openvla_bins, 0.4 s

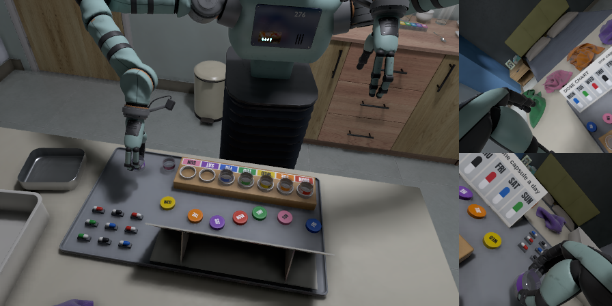R -237 20 853, -8 71 70, -15 68 -71, 28, tips 13 20 104, 18 59 105, 3 61 105. L 276 -150 652, -7 71 70, 0 -70 71, 81, tips 13 10 103, 18 -89 104, 3 -90 105. Base. Camera 721, 7 -71 -70

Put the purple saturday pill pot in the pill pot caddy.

202 131 133 128 128 128 40 128 128 128 128 128 128 128 128 128 128 128 128 128 128 128 255 128 128 128 128 128 128 128 128 128 128 128 128
